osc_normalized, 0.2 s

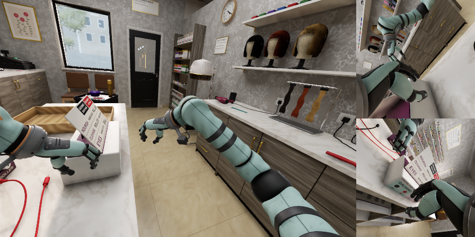R 656 -114 1024, 37 8 -92, 44 86 25, 24, tips 13 21 105, 20 57 105, 5 58 105. L 575 76 1009, 29 -10 -95, -19 97 -16, 34, tips 13 -16 104, 20 -62 105, 5 -63 105. Base. Camera 235 -35 1281, 86 -37 -36, -36 -93 10

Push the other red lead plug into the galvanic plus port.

[0.000, 0.000, 0.000, 0.000, 0.000, 0.000, 0.40, 0.000, 0.000, 0.000, 0.000, 0.000, 0.000, 0.000, 0.000, 0.000, 0.010, 0.245, -0.058, 0.048, 0.071, 0.036, 0.35, 0.000, -0.008, 0.000, 0.000, 0.011, 0.000, -0.002, 0.012, 0.000, 0.000, 0.000, 0.000]
